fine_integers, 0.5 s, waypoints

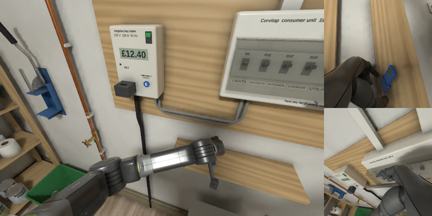R 367 -182 564, -3 93 -38, 99 -1 -10, 96, tips 15 -12 123, 21 106 124, 4 106 125, -13 107 122, -28 104 102. L 581 -4 21, 53 36 -77, -56 83 0, 30, tips 15 -16 124, 15 -78 125, 6 -44 74, -10 -40 66, -21 -39 60. Camera 96 29 532, 79 30 -53, 34 -94 -1
36682,-18245,56405,-15276,-14082,-9204,9600,1493,-1201,12307,2112,10563,12425,394,10631,12533,-1256,10666,12163,-2815,10435,10224,58056,-399,2114,-7192,23526,2608,3005,1523,-1567,12413,1539,-7794,12496,600,-4351,7422,-983,-4008,6645,-2102,-3933,5954

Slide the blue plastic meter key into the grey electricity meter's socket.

36677,-18249,56404,-15280,-14096,-9207,9600,1492,-1200,12307,2112,10562,12425,393,10631,12533,-1256,10666,12164,-2815,10434,10224,58064,-331,988,-7194,23530,2619,3034,1532,-1533,12416,1541,-7815,12499,599,-4351,7359,-991,-4006,6656,-2158,-3927,5915
